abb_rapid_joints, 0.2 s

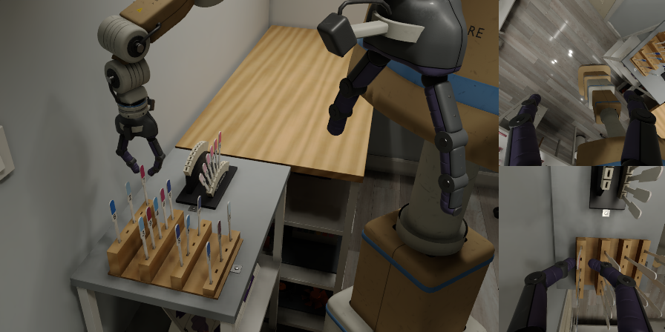R joints 77 42 -110 57 -64 5 -27, 414 -461 167, -5 -5 -100, -70 71 0, 19, tips 0 -18 146, 0 18 146. L joints 135 18 -108 96 -84 41 -106, 369 178 536, 0 0 -100, 0 -100 0, 126, tips 0 75 146, 0 -74 147. Torso joints 722. Base. Camera 672 441 770, -43 -72 -54, -87 50 2
T_ROB_R: MoveAbsJ [77.1,41.9,-110.4,56.6,-63.6,5.4,-26.5], vmax, fine, tool0;
T_ROB_R: g_MoveTo 19.0;
T_ROB_R: Set_thumb [0.0,-18.0,146.3];
T_ROB_R: Set_index [0.0,17.6,146.4];
T_ROB_L: MoveAbsJ [134.5,18.2,-107.7,96.4,-83.7,41.3,-106.1], vmax, fine, tool0;
T_ROB_L: g_MoveTo 126.1;
T_ROB_L: Set_thumb [0.0,74.6,146.0];
T_ROB_L: Set_index [0.0,-74.0,146.6];
Set_torso [722.3];
Set_base [0.0,0.0,0.0];

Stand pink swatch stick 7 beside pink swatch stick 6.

T_ROB_R: MoveAbsJ [77.2,42.2,-110.4,57.0,-63.7,5.3,-26.5], vmax, fine, tool0;
T_ROB_R: g_MoveTo 19.2;
T_ROB_R: Set_index [0.0,18.0,146.4];
Set_base [0.0,-0.1,0.0];
